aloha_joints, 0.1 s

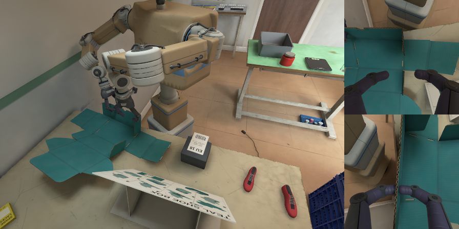R joints 57 40 -81 113 -59 -21 125, 316 -118 72, 7 45 -89, 90 35 25, 0, tips 0 -14 129, 0 1 129. L joints 99 8 -105 108 -70 1 122, 327 78 163, 3 -8 -100, -38 92 -8, 46, tips 0 32 130, 0 -31 131. Torso joints 572. Base. Camera 527 646 735, -46 -54 -70, -74 67 -3
[1.726, 0.146, -1.833, 1.888, -1.227, 0.020, 2.125, 0.37, 0.000, 0.032, 0.130, 0.000, -0.031, 0.131, 1.002, 0.692, -1.413, 1.975, -1.037, -0.362, 2.182, 0.00, 0.000, -0.014, 0.129, 0.000, 0.001, 0.129, 0.572, 0.000, 0.000, 0.000]

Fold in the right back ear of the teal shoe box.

[1.688, 0.026, -1.885, 1.686, -1.203, 0.050, 1.917, 0.37, 0.000, 0.032, 0.130, 0.000, -0.031, 0.131, 0.983, 0.633, -1.424, 2.022, -1.058, -0.459, 2.322, 0.00, 0.000, 0.001, 0.120, 0.000, -0.020, 0.112, 0.572, 0.000, 0.000, 0.000]
